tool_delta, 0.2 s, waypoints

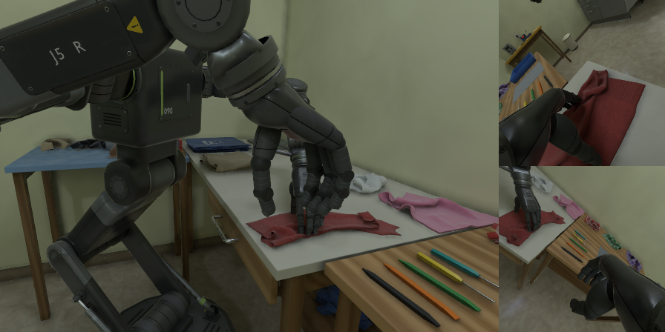R 53 127 313, 0 100 0, 91 0 40, 40, tips 15 20 124, 21 74 125, 4 74 126, -13 75 122, -28 77 109. L 139 324 675, 0 100 -1, -6 1 100, 96, tips 15 12 123, 21 -106 124, 4 -107 125, -13 -106 122, -28 -102 104. Base. Camera 1139, 1 26 96, 100 -4 0

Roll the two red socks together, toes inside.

R500500500500500500501t500500501i500501500m501501500r500500500l500500500 L500501502499500500500t500495501i500502501m500504500r500503500l500501501 B500500500
